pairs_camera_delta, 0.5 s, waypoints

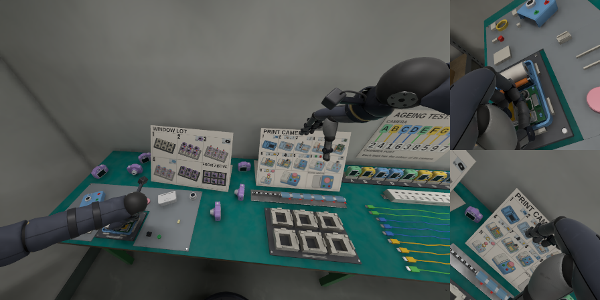R 261 -21 439, 0 76 65, -11 -64 76, 96, tips 15 -12 123, 21 106 124, 4 106 125, -13 107 122, -28 104 102. L -392 293 629, 0 68 74, 100 -2 2, 0, tips 18 -40 106, 20 -50 107, 6 -45 63, -10 -43 56, -22 -42 51. Base. Camera 657, 0 -76 -65

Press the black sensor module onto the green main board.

R: position x=+0 y=+0 z=+0 | L: position x=+6 y=-9 z=-11 rotation rx=+0.0 ry=+2.4 rz=+2.6 grip=+1 thumb thumb_x=+0 thumb_y=+6 thumb_z=+1 index index_x=-2 index_y=-10 index_z=+0 middle middle_x=+0 middle_y=+2 middle_z=+8 ring ring_x=+0 ring_y=+2 ring_z=+8 little little_x=+1 little_y=+2 little_z=+4 | base forward=+0 left=+0 turn_left=+0.0
